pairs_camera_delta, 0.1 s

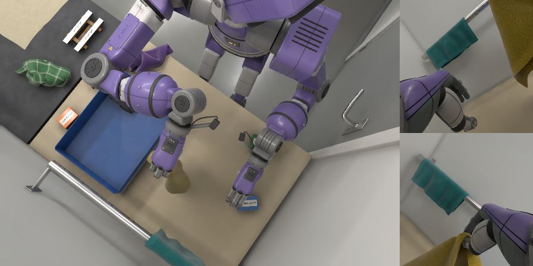R -94 100 959, -21 45 87, -38 78 -50, 0, tips 13 45 122, 19 59 126, 3 58 126, -12 51 122. L 111 204 1151, -26 60 76, 40 -65 65, 40, tips 15 -19 124, 21 -74 126, 4 -75 125, -12 -74 121. Base. Camera 1302, 0 -15 -99

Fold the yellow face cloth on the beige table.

R: position x=+3 y=+3 z=+0 rotation rx=+0.3 ry=+0.5 rz=+1.4 thumb thumb_x=+5 thumb_y=+22 thumb_z=-11 index index_x=+1 index_y=-20 index_z=-8 middle middle_x=+1 middle_y=-11 middle_z=-5 ring ring_x=+0 ring_y=+0 ring_z=+0 | L: position x=+1 y=-2 z=+1 rotation rx=+0.5 ry=+0.2 rz=+0.0 grip=-1 thumb thumb_x=+0 thumb_y=+0 thumb_z=+0 index index_x=+0 index_y=+0 index_z=+0 middle middle_x=+0 middle_y=+0 middle_z=+0 ring ring_x=+0 ring_y=+0 ring_z=+0 | base forward=+0 left=+0 turn_left=+0.0
